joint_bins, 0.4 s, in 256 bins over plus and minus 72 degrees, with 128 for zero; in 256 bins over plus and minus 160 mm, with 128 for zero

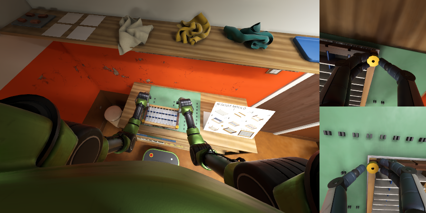R joints -16 8 77 -7 -45 -170, 564 -94 888, 0 0 -100, -99 -15 0, 33, tips 0 -26 145, 12 24 147, -12 24 147. L joints -2 6 79 -6 -46 -170, 565 213 885, -1 0 -100, 100 9 -1, 16, tips 0 20 145, 12 -14 147, -12 -12 146. Torso joints 803. Base. Camera 97 11 1789, 45 8 -89, 18 -98 0

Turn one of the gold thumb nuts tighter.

128 128 128 128 128 128 67 128 128 128 128 128 128 128 128 128 128 128 127 128 127 128 3 128 128 128 128 128 128 128 128 128 128 128 128 128
